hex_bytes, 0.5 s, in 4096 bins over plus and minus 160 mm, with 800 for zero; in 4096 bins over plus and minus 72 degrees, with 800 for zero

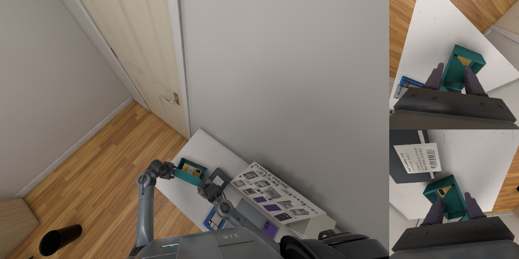R 48 891 -30, -20 97 14, -57 0 -82, 50. L -139 891 48, 24 97 -4, 20 -1 98, 50. Base. Head -7 69. Camera 1863, 0 93 36, 100 0 0

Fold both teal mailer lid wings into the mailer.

7857B08898537BB93E77B78284E8867AD7BE6B4780800800800800800
